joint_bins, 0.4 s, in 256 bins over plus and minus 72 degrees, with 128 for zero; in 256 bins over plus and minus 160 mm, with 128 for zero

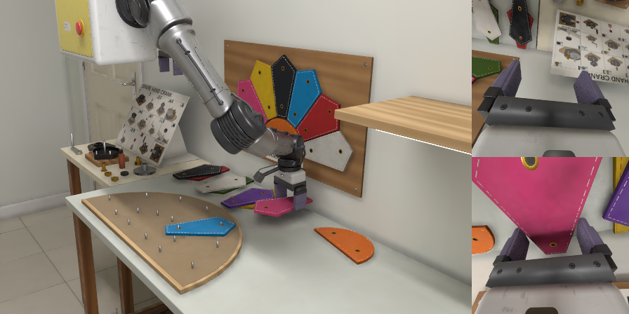R joints 11 42 -40 87 39 -68 34, 410 -349 47, 7 0 -100, 10 99 0, 85. L joints 60 63 -71 137 75 -94 72, 347 254 378, 0 0 -100, 0 100 0, 94. Torso joints 567. Base. Camera -551 -1387 639, 56 77 -31, 81 -59 0

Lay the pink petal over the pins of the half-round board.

106 125 137 160 111 110 191 195 128 128 128 128 128 128 128 255 127 128 128 128
